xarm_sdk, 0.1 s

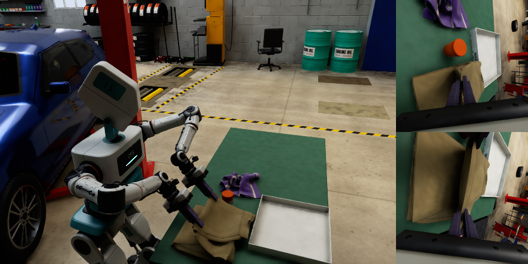R 511 -103 116, 66 0 -75, 75 -1 66, 8. L 519 89 116, 66 0 -75, 75 0 66, 7. Base. Camera 858 -1045 1022, -31 85 -42, 94 33 -3
right.set_servo_cartesian([510.7, -103.4, 115.8, 138.6, -0.3, 89.7])
right.set_gripper_position(54)
left.set_servo_cartesian([518.5, 88.6, 115.6, 138.5, 0.0, 89.8])
left.set_gripper_position(49)
base.move(0.0, 0.0, 0.0)

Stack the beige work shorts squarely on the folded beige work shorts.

right.set_servo_cartesian([493.4, -103.0, 97.9, 136.4, 0.2, 89.7])
right.set_gripper_position(36)
left.set_servo_cartesian([501.3, 89.4, 97.9, 136.1, -0.1, 89.8])
left.set_gripper_position(28)
